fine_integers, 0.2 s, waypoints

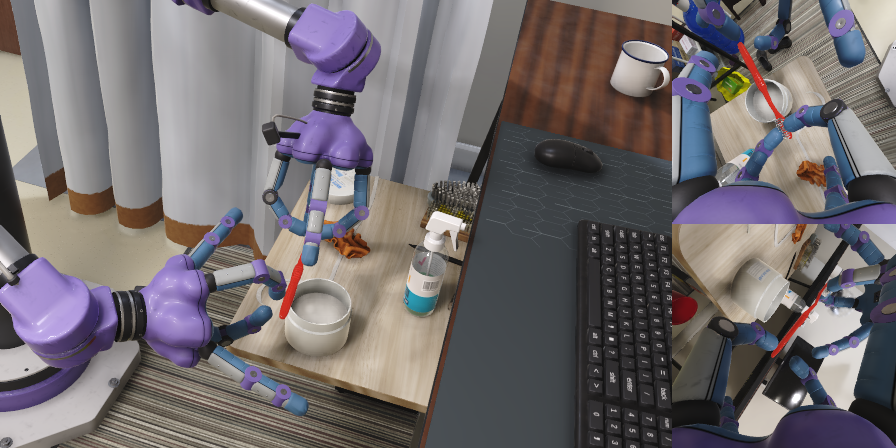R 722 -85 126, 57 79 -23, 31 5 95, 30, tips 0 -25 163, 146 0 158, 0 25 163, -146 0 157. L 692 49 129, 16 -47 -87, -89 -44 7, 7, tips 0 13 162, 118 0 176, 0 -14 162, -118 0 176. Camera 1060 -666 849, -32 69 -65, 86 49 10
72153,-8515,12647,9410,20802,17755,3007,0,-2495,16293,14587,1,15767,-9,2472,16279,-14618,1,15719,69241,4915,12916,23544,-14307,5626,693,0,1275,16242,11814,31,17586,27,-1377,16248,-11760,-25,17593

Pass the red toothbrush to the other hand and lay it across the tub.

73130,-7337,12000,9466,20780,18089,3059,0,-2488,16296,14664,2,15739,-9,2540,16297,-14646,-25,15791,69261,4931,12899,23532,-14302,5634,0,0,919,15981,11777,31,17623,54,-963,15946,-11698,-25,17635
